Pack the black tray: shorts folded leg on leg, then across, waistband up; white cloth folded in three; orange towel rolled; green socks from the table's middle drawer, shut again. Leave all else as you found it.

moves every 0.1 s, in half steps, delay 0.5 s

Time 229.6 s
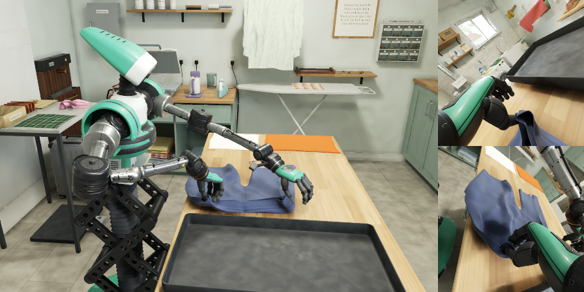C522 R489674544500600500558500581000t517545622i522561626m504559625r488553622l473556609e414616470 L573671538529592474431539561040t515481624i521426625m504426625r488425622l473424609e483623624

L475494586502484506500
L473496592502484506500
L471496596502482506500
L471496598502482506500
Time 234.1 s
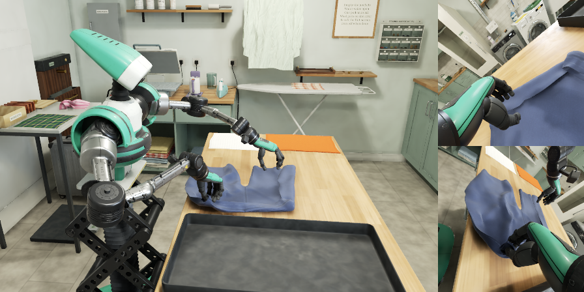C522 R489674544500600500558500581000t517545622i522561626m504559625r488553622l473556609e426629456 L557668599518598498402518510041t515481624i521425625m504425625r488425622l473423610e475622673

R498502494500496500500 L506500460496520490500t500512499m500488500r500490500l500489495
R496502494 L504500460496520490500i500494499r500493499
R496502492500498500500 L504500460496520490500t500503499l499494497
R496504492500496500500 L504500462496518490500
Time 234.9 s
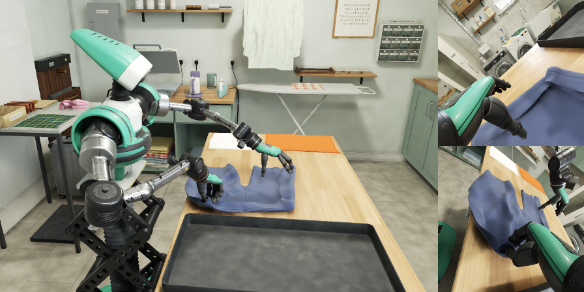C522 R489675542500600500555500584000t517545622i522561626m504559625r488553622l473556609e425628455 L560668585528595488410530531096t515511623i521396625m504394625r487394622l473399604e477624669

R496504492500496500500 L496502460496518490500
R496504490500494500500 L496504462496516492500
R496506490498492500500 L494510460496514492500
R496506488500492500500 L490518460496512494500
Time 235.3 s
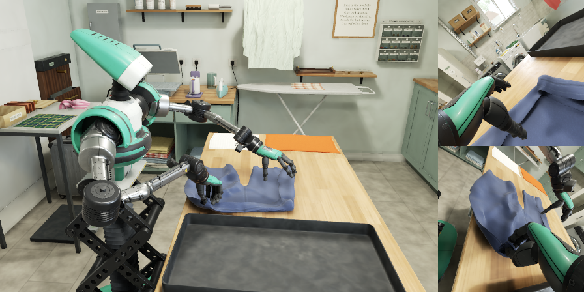C522 R488676540500600500552500585000t517545622i522561626m504559625r488553622l473556609e423627455 L561668575533593481418537544096t515512623i521396625m504394625r487393621l472395602e478625666

R496508488500492500500 L490524460494512494500
R496508486500492500500 L490526462494512496500
R496508488 L492524470496510496500
R496504492500496500500 L494516480498506496500
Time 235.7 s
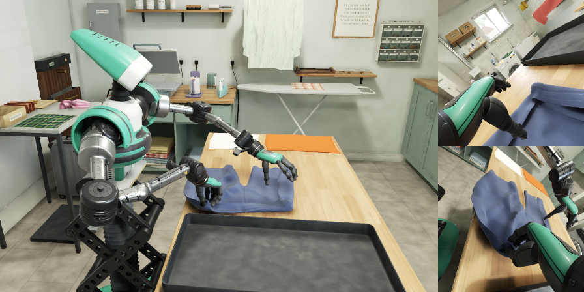C522 R488677539500600500549500587000t518545622i522561626m504559625r488553622l473556609e422627454 L560670567536590475426543552096t515512623i521396625m504394625r487393621l472395602e479627663

R498502496 L496510490
hold
hold
hold
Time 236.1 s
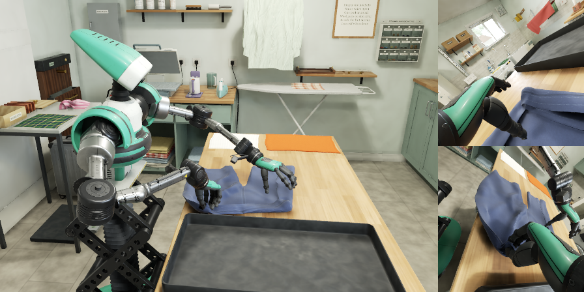C522 R487679536500600500544500590000t518545622i522561626m504559625r488553622l473556609e420626453 L559675559536588469432547556096t515512623i521396625m504394625r487393621l472395602e480632659

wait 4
L498500492
L498504484
L498506474
L500506470
L500504468
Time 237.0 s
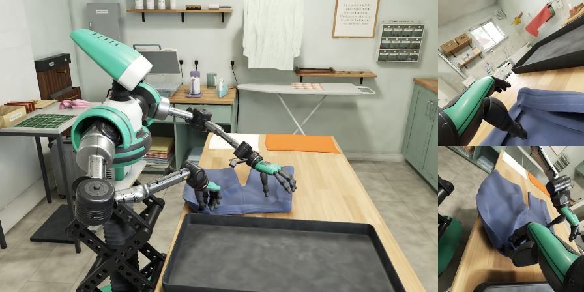C522 R487679536500600500543500590000t518545622i522561626m504559625r488553622l473556609e420625453 L558676558537588469433548557096t515512623i521396625m504394625r487393621l472395602e479633658

L500502468
L500500468e508498472
L502498466
L504498466
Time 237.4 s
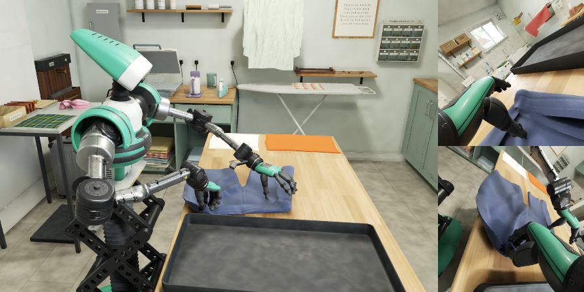C522 R487679536500600500543500590000t518545622i522561626m504559625r488553622l473556609e420625453 L558677554537588469433548557096t515512623i521396625m504394625r487393621l472395602e480635654

L502500466
L504498466
L506498468
L504498474
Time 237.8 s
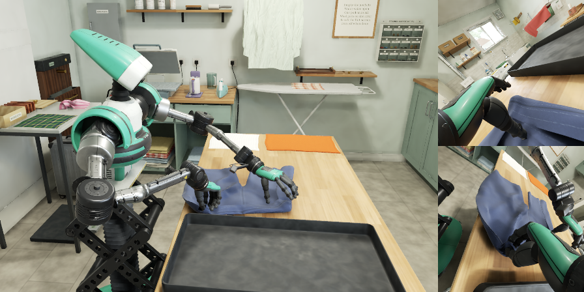C522 R487679536500600500543500590000t518545622i522561626m504559625r488553622l473556609e420625453 L559677547537588469433548557096t515512623i521396625m504394625r487393621l472395602e482635648

L504498482
L502498490
hold
hold
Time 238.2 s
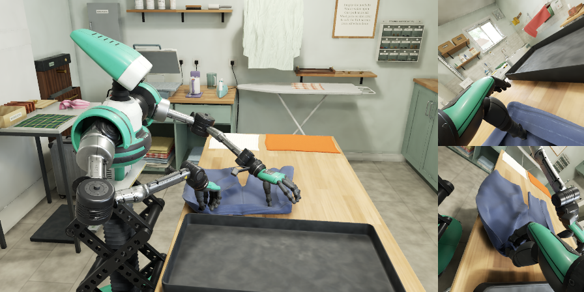C522 R487679536500600500543500590000t518545622i522561626m504559625r488553622l473556609e420625453 L560677540537588469433548557096t515512623i521396625m504394625r487393621l472395602e483635641

hold
hold
hold
hold
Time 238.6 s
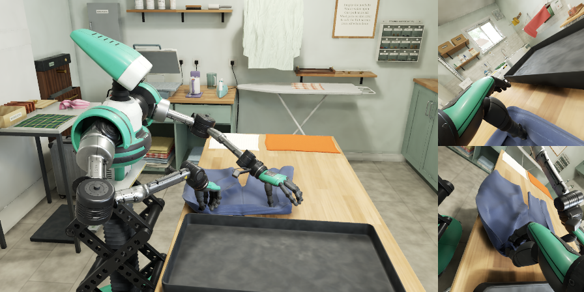C522 R487679536500600500543500590000t518545622i522561626m504559625r488553622l473556609e420625453 L560677538537588469433548557096t515512623i521396625m504394625r487393621l472395602e483635639

hold
hold
hold
Lt500499500
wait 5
Lt501499500
hold
Lt501498500
Lt500500501
Lt500501500
hold
Lt500501500
hold
hold
hold
L500488504500498500500t500498501i500502501m500502500r500502500l500501501
L500476510502496502500t500493502i500507501m500507500r500508500l500505503
L500462514502494504500t500489501i500512500m500512500r500512500l500508504
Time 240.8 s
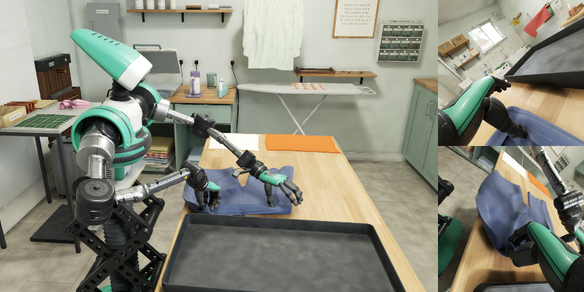C522 R487679536500600500543500590000t518545622i522561626m504559625r488553622l473556609e420625453 L560677538537588469433548557096t515513623i521396625m504394625r487393621l472395602e483635639

L498460518504492504500t500488501i500511500m500512500r500512500l500508504
L498470518504490506500t500489500i500510500m500512500r500512500l500508504
L498484518504486510500t500490500i500505500m500510500r500510500l500507503
L498496516506482512500t500496500i500504500m500505500r500505500l501508502e506484496
L498498514506478514500t500496500i500503500m500503500r500503500
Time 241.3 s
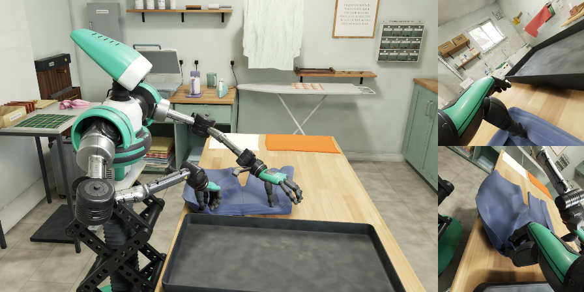C522 R487679536500600500543500590000t518545622i522561626m504559625r488553622l473556609e420625453 L560674539537588470432547556093t515508624i521401626m504399625r488398621l472398604e484633640

L500496514508478514500t500499500i500501500m500501500
L500498514508478514500t500490500i500505500m500503500
L500498514506478514500t500498500i500501500m500501500r500501500
L498498514506478514500t500494500i500504500m500503500
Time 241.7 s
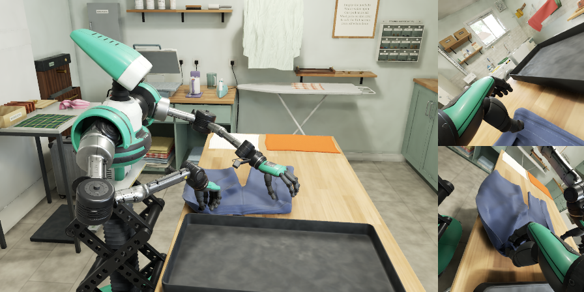C522 R487679536500600500543500590000t518545622i522561626m504559625r488553622l473556609e420625453 L560669543534591475425542551066t515494625i521413626m504414625r488413621l472409609e485630642

L498498514506480514500t500503500i500499500m500499500
L500498514508480514500m500499500
L500498512508478514500
L500498512508478514500
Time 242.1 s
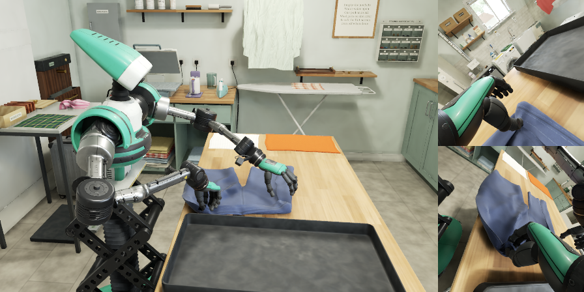C522 R487679536500600500543500590000t518545622i522561626m504559625r488553622l473556609e420625453 L559669546528595485414532540057t515489625i521416626m504416625r488415621l473413609e485628639

L498498510504484510500
L498498508504488508500
hold
hold
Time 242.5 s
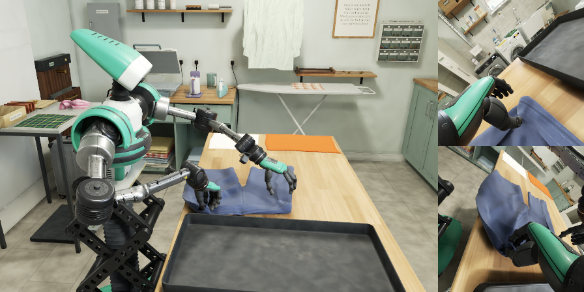C522 R487679536500600500543500590000t518545622i522561626m504559625r488553622l473556609e420625453 L559669549520598492406521528059t515490625i521416626m504416625r488415621l473413609e486627635

hold
L500500500
hold
L500504498
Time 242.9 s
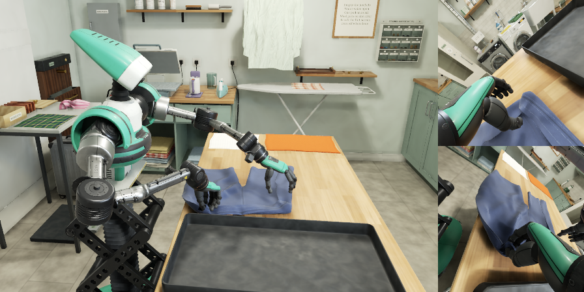C522 R487679536500600500543500590000t518545622i522561626m504559625r488553622l473556609e420625453 L559669551514599497403514518060t515490625i521416626m504416625r488415621l473413609e486626632

L502512496
L502524492
L504534490
L502538486
L504540486e496510480
L502536488e496506482
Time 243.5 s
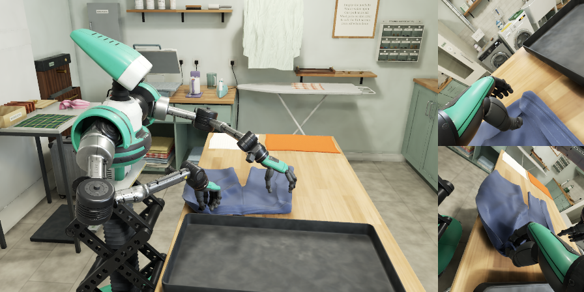C522 R487679536500600500543500590000t518545622i522561626m504559625r488553622l473556609e420625453 L559670551513599498403514518060t515490625i521416626m504416625r488415621l473413609e486626632

L502526490
L500514494
L500508498
hold
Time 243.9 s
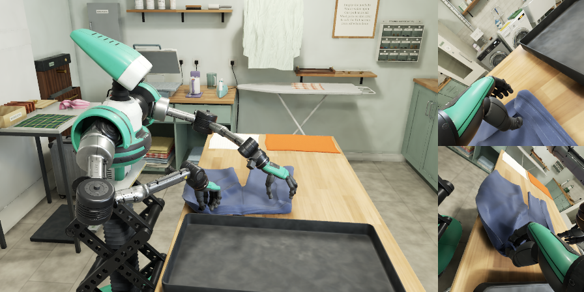C522 R487679536500600500543500590000t518545622i522561626m504559625r488553622l473556609e420625453 L559677549513599498403513518060t515490625i521416626m504416625r488415621l473413609e485629628

hold
hold
Lt500496500i500504500m500505500r500505500l500505500
hold
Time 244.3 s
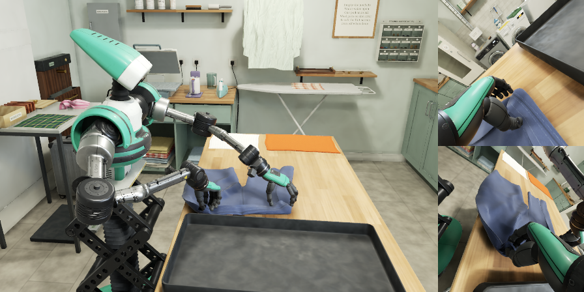C522 R487679536500600500543500590000t518545622i522561626m504559625r488553622l473556609e420625453 L560681547513599498403514518060t515490625i521416626m504416625r488415621l473413609e485629626

Li500505500m500505500r500505500l500505500
Lt500496500i500505500m500505500r500505500l500505500
Lt500496500i500505500m500505500r500505500l500505500
Li500505500m500505500r500505500l500505500
Lt500496500i500506500m500505500r500505500l500505500
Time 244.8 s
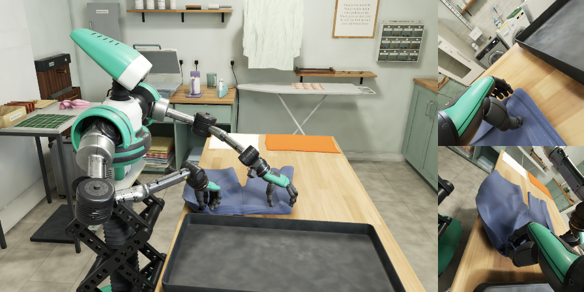C522 R487679536500600500543500590000t518545622i522561626m504559625r488553622l473556609e420625453 L560682547514599498403514518054t515488625i521419626m504419625r488419621l473417609e485630626

Lt500495500i500506500m500505500r500505500l500505500
Lt500495500i500506500m500505500r500505500l500505500
Lt500494500i500506500m500505500r500505500l500505500
Lt500494500i500506500m500505500r500505500l500505500
